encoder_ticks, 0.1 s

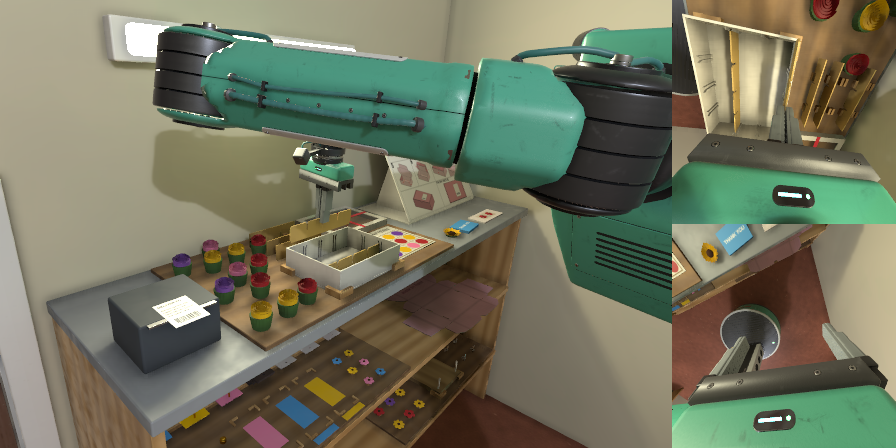R joints 144 80 -126 124 -73 100 -137, 412 -406 1074, 0 0 -100, 0 -100 0, 110. L joints 97 40 -104 102 -90 79 -15, 600 184 911, 6 1 -100, 97 23 6, 1. Torso joints 591. Base. Camera -106 654 1195, 77 -55 -33, -57 -82 4
3690,2955,615,3464,1220,3182,492,110,3148,2501,870,3203,1020,2943,1874,1,591,0,0,2048

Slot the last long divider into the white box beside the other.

3692,2953,617,3461,1223,3184,492,110,3158,2506,864,3242,1060,2950,1904,0,589,0,0,2048
